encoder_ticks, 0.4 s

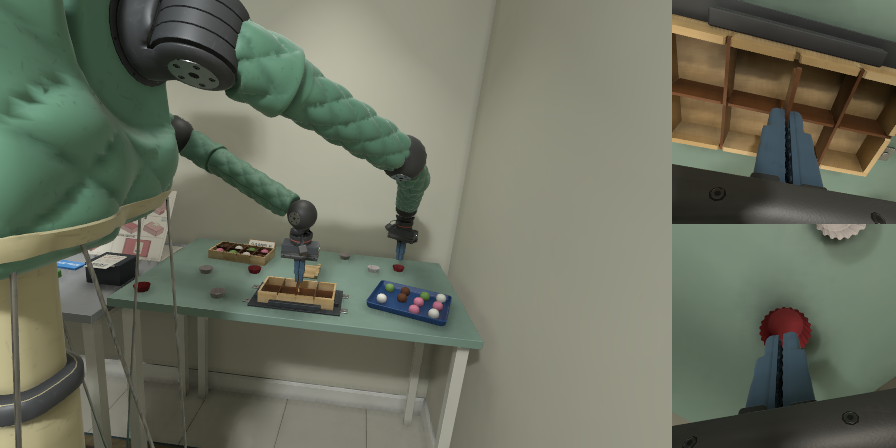R joints 66 42 -91 42 91 -65 28, 925 -619 60, 0 0 -100, 47 88 0, 2. L joints 72 -7 -114 90 64 -72 113, 527 -313 81, 10 1 -99, -12 99 0, 2. Torso joints 927. Base. Camera -492 -586 541, 95 16 -26, 19 -98 9
2801,2526,1010,2526,3078,1310,2371,2,2867,1974,753,3073,2780,1234,3333,2,927,0,0,2048

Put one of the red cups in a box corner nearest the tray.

2779,2491,1024,2459,3084,1322,2336,6,2854,1972,747,3058,2771,1242,3327,0,927,0,0,2048
